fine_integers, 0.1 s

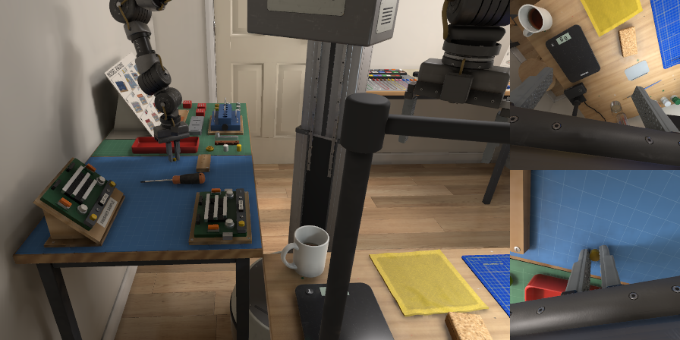R 211 -438 14, 0 0 -100, 94 -35 0, 14. L 398 412 363, 0 0 -100, 0 100 0, 110. Camera 998 479 590, -72 -51 -47, -59 81 2
21058,-43787,1376,25824,17853,-17,1369,39845,41214,36278,5,-31411,2,11000

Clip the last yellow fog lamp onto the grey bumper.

21060,-43720,1815,25835,17854,-21,0,39839,41204,36284,17,-31412,2,11000
